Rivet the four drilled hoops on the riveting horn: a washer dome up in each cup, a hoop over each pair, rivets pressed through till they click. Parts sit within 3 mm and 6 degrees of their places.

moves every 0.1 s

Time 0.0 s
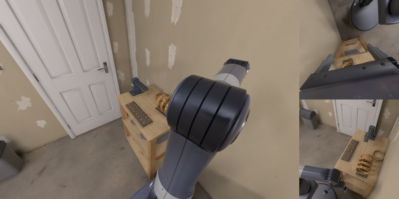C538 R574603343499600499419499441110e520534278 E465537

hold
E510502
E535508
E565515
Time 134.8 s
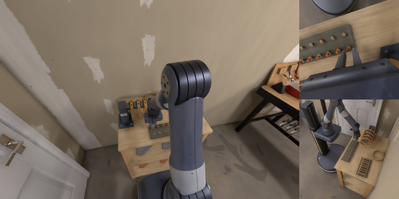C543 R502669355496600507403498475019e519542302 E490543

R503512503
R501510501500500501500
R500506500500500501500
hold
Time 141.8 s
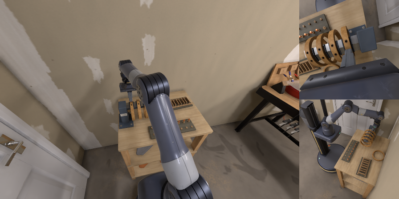C543 R465637382505598479403500478000e501561321 E490543

R501502498
R501501498
hold
hold
R501504498
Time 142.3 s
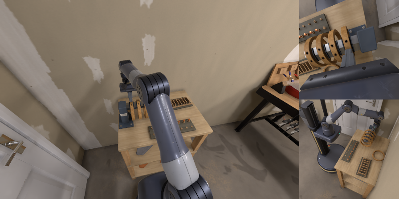C543 R465637382505598479403500478000e501561321 E490543

R501506497
R502510497
R502513496
R502516495
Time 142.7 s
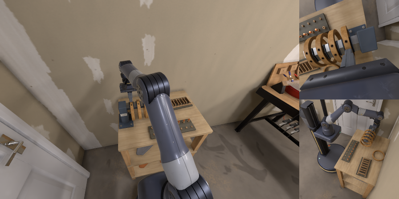C543 R465637382505598480403500478000e501561321 E490543

R502518495
hold
hold
R501513496498500499519
R501506497
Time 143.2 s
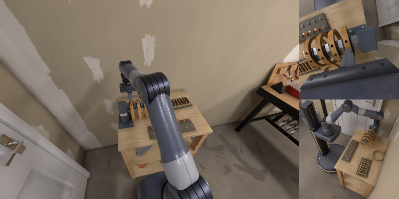C543 R464637382505598480403500478000e501561321 E490543

R502498499
R504490499
R513484495501499501500
R524484488502499501500
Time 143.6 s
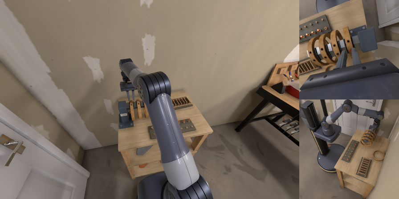C543 R467634381505598479403500477019e503559319 E490543

R534490481504500501500
R540498476506500501500
R543504474507500501500
R542509475507500501500
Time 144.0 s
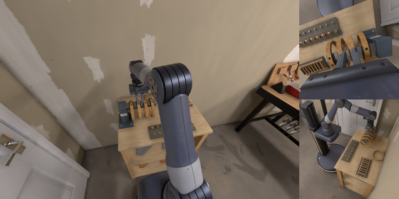C543 R483633373503599487403500477019e513545306 E490543

R541515475507499501500
R540520476507499501500
R538526478507500501500
R534530480506500502500
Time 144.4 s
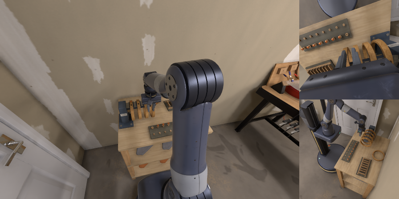C543 R501641363501600498403500476019e522538295 E490543

R528536484506500502500
R523540488506500501500
R516542492505499500500
R509538497
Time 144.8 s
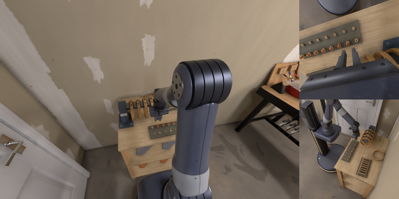C543 R511659358498600507403500475019e525538296 E490543

R504528500501500500500
R501518501
R500508500
hold
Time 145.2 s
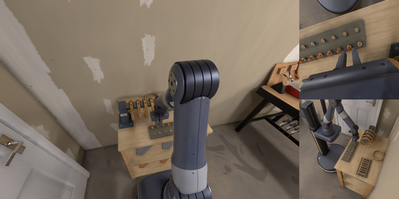C543 R512668358498600507403500475019e524542302 E490543

hold
hold
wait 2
R501506500500500502500
R501512501500500503500
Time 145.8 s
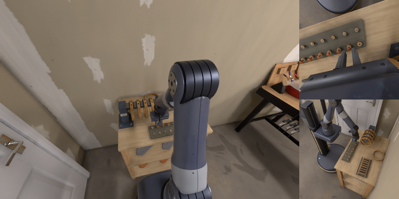C543 R512668358497600508403499475019e524542303 E490543

R501513501499500502500
R500510501
R500505500
hold
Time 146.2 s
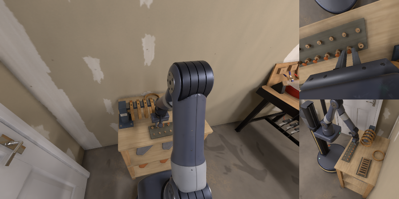C543 R512673358495600506403497475019e524544307 E490543

hold
hold
R501500500500500501481
hold
hold
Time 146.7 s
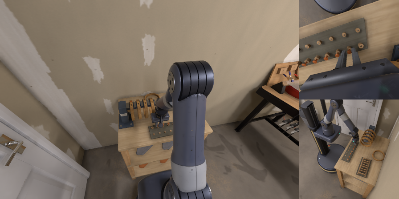C543 R512673359494600506403496475019e524544307 E490543

R500499499
hold
hold
hold
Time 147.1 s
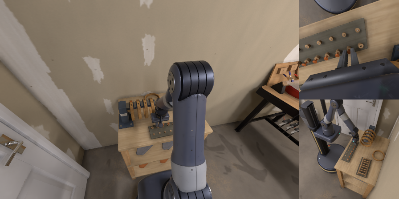C543 R512673358495600507403496475012e524544307 E490543

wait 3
R500500499
hold
hold
R500494499500500500500
R500487499
R500482499
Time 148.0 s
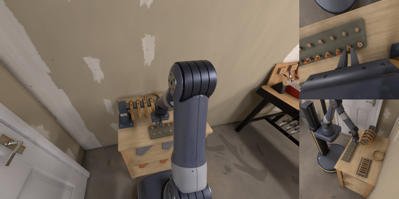C543 R512669358495600507403496475012e524543305 E490543

R499478499
R493470500
R486463502
R478459505502500500500
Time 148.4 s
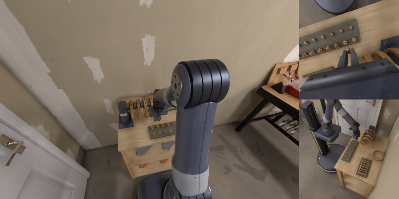C543 R507655359495600507403497476012e524538296 E490543

R471458508505501501500
R465459510508501501500
R462461511510501501500
R460464511511501501500
